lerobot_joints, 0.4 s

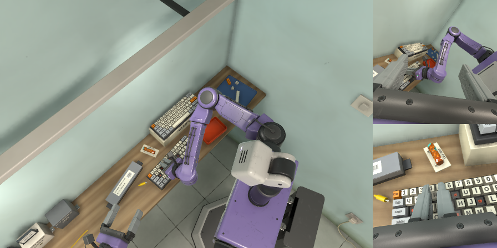R joints 87 23 58 117 -6 108 92, 470 -85 56, 72 -20 -67, -27 -96 0, 14. L joints 139 88 44 116 152 70 -77, 432 206 385, 7 -99 -14, -90 -13 41, 94. Torso joints 823. Base. Camera 157 264 1376, 20 -40 -89, -91 -41 -3
{"right_j1.pos": 86.6, "right_j2.pos": 23.0, "right_j3.pos": 58.4, "right_j4.pos": 117.5, "right_j5.pos": -6.4, "right_j6.pos": 108.2, "right_j7.pos": 92.4, "right_grip.pos": 15, "left_j1.pos": 139.3, "left_j2.pos": 88.4, "left_j3.pos": 44.4, "left_j4.pos": 115.5, "left_j5.pos": 152.2, "left_j6.pos": 70.4, "left_j7.pos": -77.1, "left_grip.pos": 100, "t1.pos": 823.2, "forward.pos": 0.0, "left.pos": 0.0, "turn_left.pos": 0.0}

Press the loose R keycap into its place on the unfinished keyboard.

{"right_j1.pos": 85.7, "right_j2.pos": 22.2, "right_j3.pos": 58.3, "right_j4.pos": 116.3, "right_j5.pos": -6.7, "right_j6.pos": 108.3, "right_j7.pos": 92.9, "right_grip.pos": 11, "left_j1.pos": 139.3, "left_j2.pos": 88.4, "left_j3.pos": 44.4, "left_j4.pos": 115.5, "left_j5.pos": 152.2, "left_j6.pos": 70.5, "left_j7.pos": -77.1, "left_grip.pos": 100, "t1.pos": 823.1, "forward.pos": 0.0, "left.pos": 0.0, "turn_left.pos": 0.0}
